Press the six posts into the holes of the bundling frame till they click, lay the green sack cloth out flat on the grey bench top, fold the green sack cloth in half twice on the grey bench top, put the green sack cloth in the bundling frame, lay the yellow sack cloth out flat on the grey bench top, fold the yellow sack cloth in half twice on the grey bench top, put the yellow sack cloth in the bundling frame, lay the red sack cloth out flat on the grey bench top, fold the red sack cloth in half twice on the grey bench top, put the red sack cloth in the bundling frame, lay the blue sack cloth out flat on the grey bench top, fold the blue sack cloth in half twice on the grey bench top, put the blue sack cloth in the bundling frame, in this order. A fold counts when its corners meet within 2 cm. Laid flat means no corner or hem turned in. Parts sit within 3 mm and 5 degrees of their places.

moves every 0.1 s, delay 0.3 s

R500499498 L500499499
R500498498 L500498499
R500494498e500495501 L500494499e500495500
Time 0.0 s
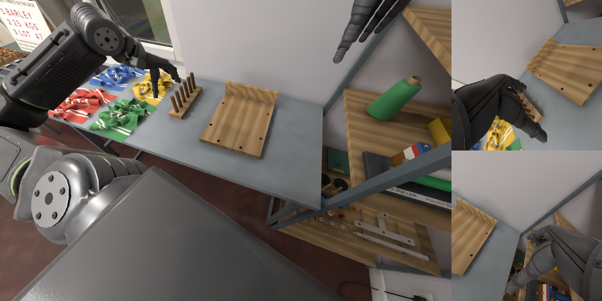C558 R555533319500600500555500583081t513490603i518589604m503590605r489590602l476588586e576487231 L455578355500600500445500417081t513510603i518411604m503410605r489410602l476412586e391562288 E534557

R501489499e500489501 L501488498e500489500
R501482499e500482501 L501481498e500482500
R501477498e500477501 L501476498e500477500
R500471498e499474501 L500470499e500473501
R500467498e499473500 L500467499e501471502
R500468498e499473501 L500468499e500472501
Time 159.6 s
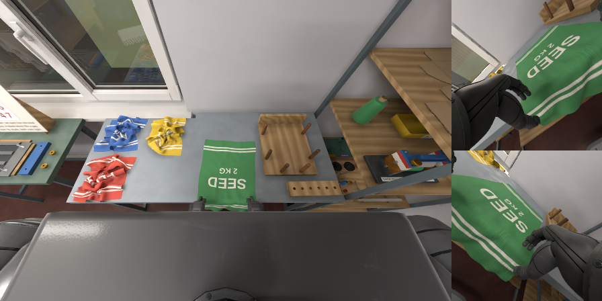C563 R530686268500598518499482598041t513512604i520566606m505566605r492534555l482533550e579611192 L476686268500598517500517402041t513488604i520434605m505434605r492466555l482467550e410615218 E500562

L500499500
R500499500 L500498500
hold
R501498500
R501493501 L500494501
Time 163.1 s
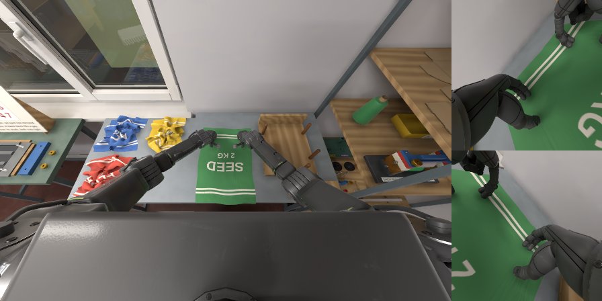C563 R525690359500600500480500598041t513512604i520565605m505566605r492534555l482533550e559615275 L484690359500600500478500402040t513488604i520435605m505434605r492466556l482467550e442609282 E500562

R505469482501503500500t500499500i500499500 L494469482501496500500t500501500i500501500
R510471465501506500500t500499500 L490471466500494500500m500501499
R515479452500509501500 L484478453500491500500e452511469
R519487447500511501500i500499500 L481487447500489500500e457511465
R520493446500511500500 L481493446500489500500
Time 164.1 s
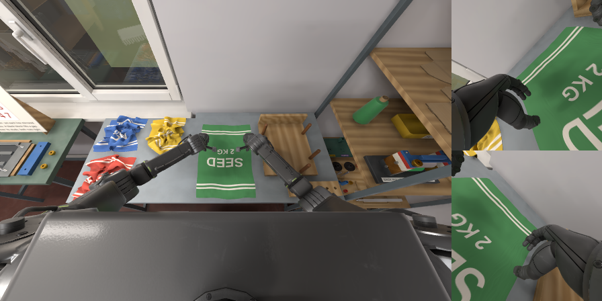C563 R532678342500600500496500600041t513513604i520566605m506566606r492534555l482533550e575622255 L474678342500600501496501400041t513487604i520434605m505434605r492466556l482467550e420613266 E500562

hold
hold
hold
hold
hold
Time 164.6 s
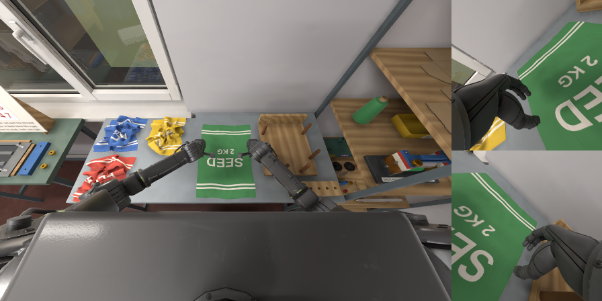C563 R534678336500600500500500600041t513513604i520566605m506566606r492534555l482533550e576622251 L472678336500600500501500400041t513487604i520434605m505434605r492466556l482467550e418613263 E500562

L500499498
R500499498
L500499497
hold
R500500499
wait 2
R498508499 L498508500
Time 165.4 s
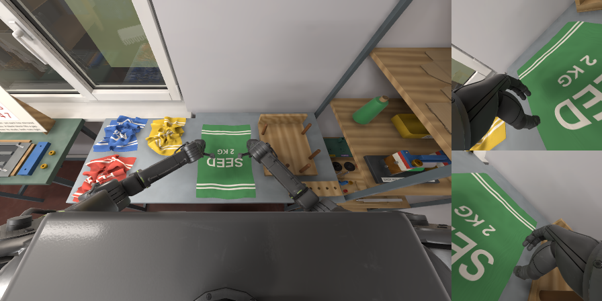C563 R534677336500600500500500600041t513513604i520566605m506566606r492534555l482533550e576622251 L472678336500600500501500400041t513487604i520434605m505434605r492466556l482467550e418614263 E500562

R497517499501500500500 L496517500500501500500
R497525499 L495525500
R497527499 L496528500
R498525499 L498526499501501500500
R499521499 L499521499
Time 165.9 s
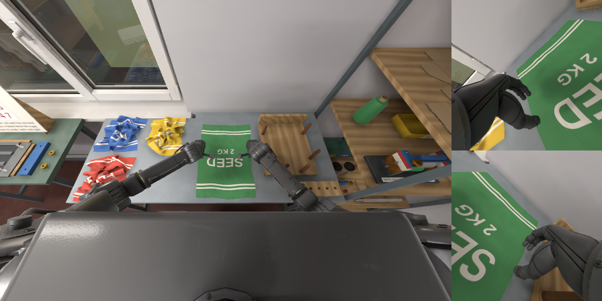C563 R533680336500600500500500600041t513513604i520566605m506566606r492534555l482533550e575623251 L472680336500600500501500400041t513487604i520434605m505434605r492466556l482467550e418614263 E500562

R500513499 L500513498
hold
hold
Lm500500501
hold
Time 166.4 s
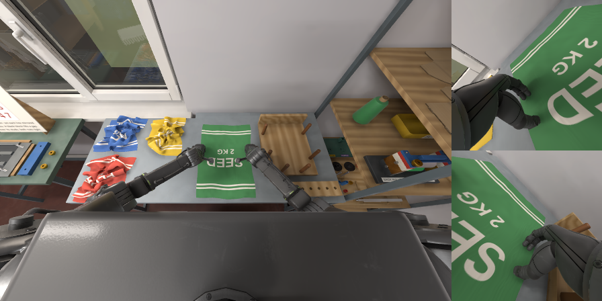C563 R533690336500600500500500600041t513513604i520566605m505566606r492534555l482533550e571624251 L471690336500600500499500400041t513488604i520434605m505434605r492466556l482467550e422616262 E500562

Rm500500499
Rt500505500i500495500m500495500 Lt500495500i500505500m500505500
R500502499
L500502499i500505500m500505500
Rt500505500i500496500m500495500 Lt500495500i500505500m500505500
Ri500496500m500495500 Lm500505500
Rt500505500i500496500m500495500 Lt500495500i500505500m500505500
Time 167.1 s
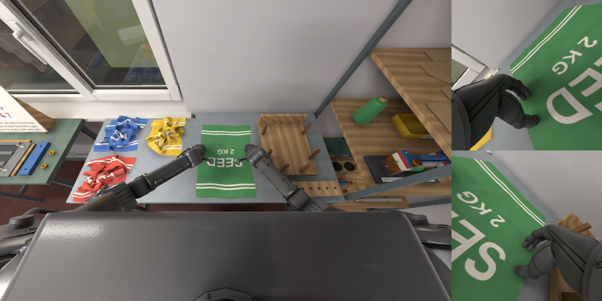C563 R533690336500600500500500600035t512515605i520562605m505562605r492534555l482533550e571624252 L471690336500600500499500400034t512485604i520439605m505438605r492466556l482467550e422616263 E500562

Rt500505500i500496500m500495500 L499502500t500495500i500505500m500504500
Rt500506500i500496500m500495500 Lt500494500i500505500m500504500
Rt500506500i500496500m500495500 Lt500494500i500505500m500504500
R501502500t501507500i500496500m500495500 Lt500493500i500505500m500504500
Rt501507499i500496500m500495500 Lt500493499i500505500m500505500
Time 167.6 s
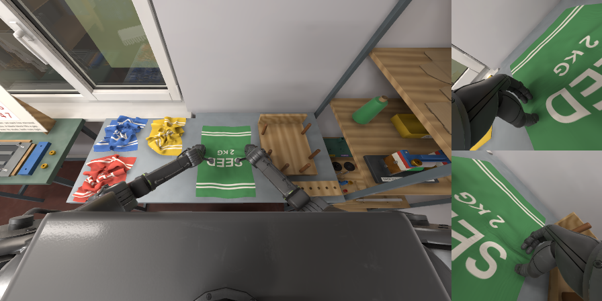C563 R532690337500600500500500600026t512517605i520556605m505555605r492534555l482533550e571624252 L471690336500600500499500400025t512483605i520445605m505444605r492466556l482467550e422616263 E500562

Rt501507499i500496500m500495500 Lt501492499i500505500m500505500
Rt500507499i500495500m500495500 Lt501492499i500505500m500505500
Rt500505500i500495500m500495500 Li500506500m500505500
Rt500504500i500495500m500495500 Lt500495500i500506500m500505500
Rt500505500i500495500m500495500 Lt500495500i500506499m500505500
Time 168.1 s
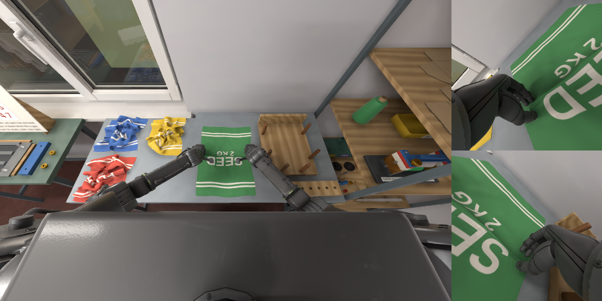C563 R533690337500600500500500600014t513523605i520551605m505548605r492534555l482533550e571624252 L471690337500600500499500400014t512477605i520452606m505450605r492466556l482467550e422616263 E500562

Rt500506500i500495500m500494500 Lt500494500i500506498m500506500
Rt500506500i500495500m500494500 Lt500493500m500506500
Rt500507499i499494498m500499499 Lt500493499m500506499
Rt501511497i498495498m499495497 Lt500492498i498504499m500503499
Rt502518494i497492497m498492496r500500498l500500498 Lt501485494i497507497m499506496r500500498l500499498
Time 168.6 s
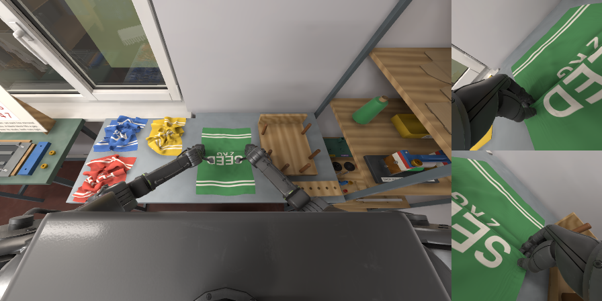C563 R533690337500600500500500600003t512528605i521544606m506542606r492534555l482533550e571624252 L471690336500600501499501400001t513472605i521460605m505456606r492466556l482467550e422616263 E500562

Rt502522491i496490496m498489494 Lt502479492i495510496m498509495l501500498
Rr500500497l501500498 Lt502478491r500500497l501500498
Rl501501498 Ll501500498
Rr500500498 Li498510495r500500498l500500498
Rr500500498l500500498 Lr500500498l500500498
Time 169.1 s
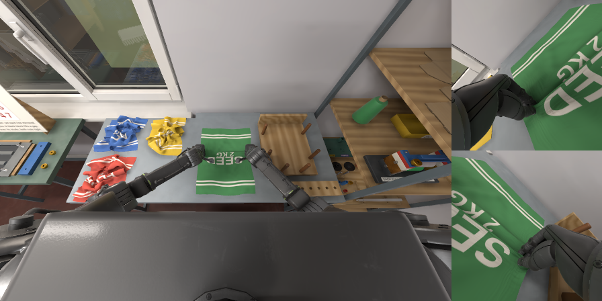C563 R532690337500600500500500600000t512529605i520541605m504541606r492534554l482533548e571624252 L471690337500600500499500400000t513470605i520461604m506460605r492466554l482467548e422616263 E500562

Rr500500498l500500498 Lr500500498l500500498
Rr500500498 Li496510496r500500498
Rr500500498l500500498 Lr500500498l500500498
Rr500501498 Lr500500498l500499498
Rl500501499 Lr500499498
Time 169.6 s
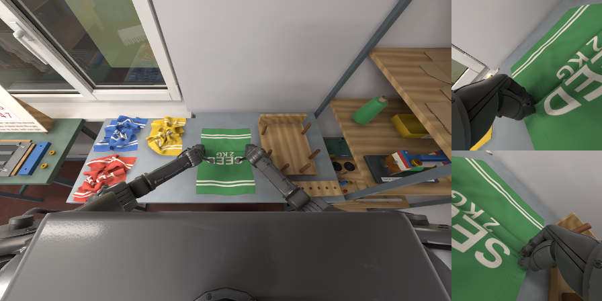C563 R532690337500600500500500600000t512529605i519540605m506540606r492534550l482534545e571624252 L471690337500600500499500400000t513470605i521461605m506461605r492466550l482467545e422616263 E500562

R501498499r500501499l500501499 L499498499
R501486499502500500500r500501499e509499497 L499486499502499500500l500499499e491496500
R501470499504500500500l500501499 L499471499504499500500r499499499
R501452498506499500500 L499453498506499500500
R501442496508499500500r499501499 L499444497508500500500
R501442495512500500500 L499443496512500500500r500499499
R501445495516500500500 L499446495516500500500
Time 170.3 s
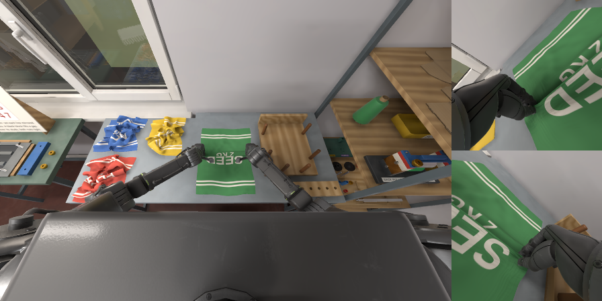C563 R533686336500600502500498600000t512529605i519540605m506540606r492535548l482535543e573623250 L471686336500600502500502400000t513470605i521461605m506461605r492465548l482465543e420615262 E500562

R501448494520500500500 L499448494521499500500e482496484
R501447493523500500500 L499448493523500500500
R501444493525500500500e510499475 L500445492525500500500
R501442490526500500500e509498474 L500442490525500500500
R501442484526500500500 L499442484526500500500
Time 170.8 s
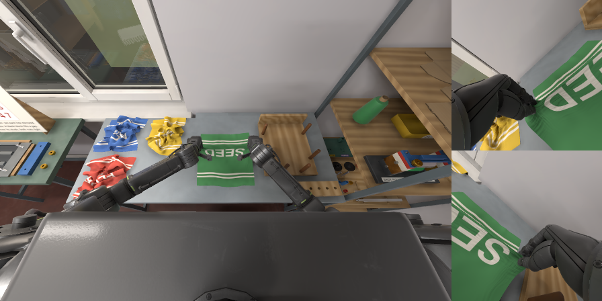C563 R533663335500598520500480598000t512529605i519540605m506540606r491536547l482535542e579623244 L470664335500598520500520402000t513470605i522461605m506461605r492464547l482465542e411612257 E500562

R501446475525500500500 L499446476525500500500
R500455463522500500500 L499455463522500500500
R500467451519500500500e503492444 L498467451519499500500e486496466
R500480440514501500500e504487437 L499481440514500500500e487496459
R500491434510501500500e505481434 L498491434510500500500e491496449
